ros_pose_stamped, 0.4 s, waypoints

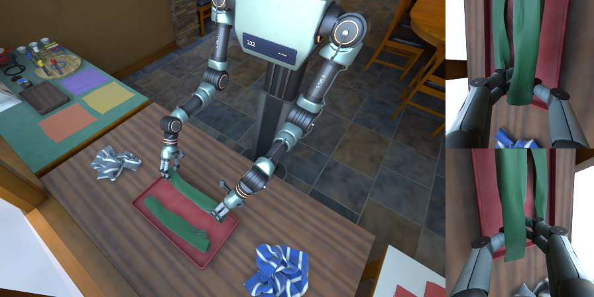R 607 -145 868, 52 30 -80, 84 -1 54, 1, tips 0 -8 144, 12 9 146, -12 10 146. L 610 136 869, 51 -30 -80, -84 1 -54, 5, tips 0 11 145, 12 -11 146, -12 -12 146. Base. Camera 870 360 1724, -49 -38 -78, -61 79 0
right_pose: {position: {x: 0.6067, y: -0.1447, z: 0.8681}, orientation: {x: 0.644, y: 0.698, z: 0.300, w: 0.093}}
right_gripper: {position: 0.0008}
right_thumb: {thumb_x: 0.0000, thumb_y: -0.0083, thumb_z: 0.1441}
right_index: {index_x: 0.0115, index_y: 0.0095, index_z: 0.1461}
right_middle: {middle_x: -0.0115, middle_y: 0.0096, middle_z: 0.1464}
left_pose: {position: {x: 0.6100, y: 0.1360, z: 0.8694}, orientation: {x: -0.637, y: 0.704, z: -0.300, w: 0.092}}
left_gripper: {position: 0.0054}
left_thumb: {thumb_x: 0.0000, thumb_y: 0.0109, thumb_z: 0.1446}
left_index: {index_x: 0.0115, index_y: -0.0112, index_z: 0.1459}
left_middle: {middle_x: -0.0115, middle_y: -0.0120, middle_z: 0.1461}
base: {forward: 0.0000, left: 0.0000, turn_left: 0.000}

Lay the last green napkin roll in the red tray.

right_pose: {position: {x: 0.6351, y: -0.1451, z: 0.8530}, orientation: {x: 0.640, y: 0.694, z: 0.311, w: 0.113}}
right_gripper: {position: 0.0005}
right_thumb: {thumb_x: 0.0000, thumb_y: -0.0014, thumb_z: 0.1411}
right_index: {index_x: 0.0115, index_y: 0.0016, index_z: 0.1431}
right_middle: {middle_x: -0.0115, middle_y: 0.0026, middle_z: 0.1434}
left_pose: {position: {x: 0.6385, y: 0.1361, z: 0.8540}, orientation: {x: -0.629, y: 0.702, z: -0.313, w: 0.114}}
left_gripper: {position: 0.0000}
left_thumb: {thumb_x: 0.0000, thumb_y: 0.0029, thumb_z: 0.1417}
left_index: {index_x: 0.0115, index_y: -0.0052, index_z: 0.1439}
left_middle: {middle_x: -0.0115, middle_y: -0.0050, middle_z: 0.1441}
base: {forward: 0.0000, left: 0.0001, turn_left: 0.000}
